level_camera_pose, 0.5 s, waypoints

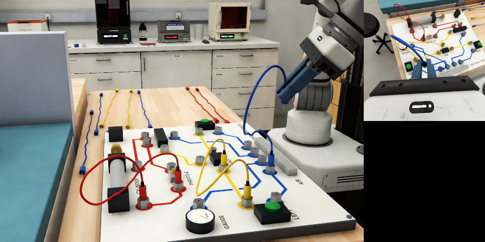R 187 158 648, -60 78 18, 8 -17 98, 12. Base. Camera 402, 0 31 95, 100 0 0
R547539412440578518508483598012 B500500500

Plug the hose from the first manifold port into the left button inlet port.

R547572409436573522531499595000
